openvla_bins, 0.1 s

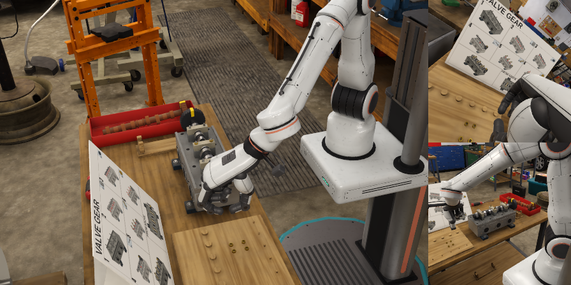R 32 182 1249, 6 81 58, -100 7 1, 2, tips 24 49 155, 26 84 157, 9 61 105, -14 58 94, -30 55 85. Base. Camera 958, -5 -83 -56

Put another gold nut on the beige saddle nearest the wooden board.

131 140 126 126 104 112 4 128 128 128 128 128 128 128 128 128 128 128 128 128 128 128 128 128 128
